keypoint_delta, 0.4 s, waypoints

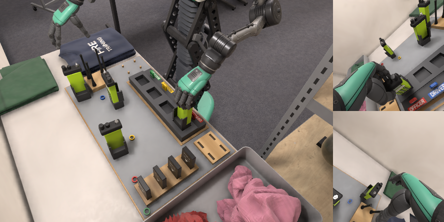R -355 500 732, 0 100 0, -82 0 -57, 96, tips 15 -12 123, 21 106 124, 4 106 125, -13 107 122, -28 104 102. L 69 597 520, 1 100 -1, 86 -1 51, 35, tips 15 -20 124, 21 -70 125, 4 -70 125, -13 -69 122, -28 -67 110. Base. Camera 786, 0 79 62, 100 0 0

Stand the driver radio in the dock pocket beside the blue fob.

R500500500 L484417500510500505489500493t500504500i500493500m500493500r500491500l500487500 B500500500
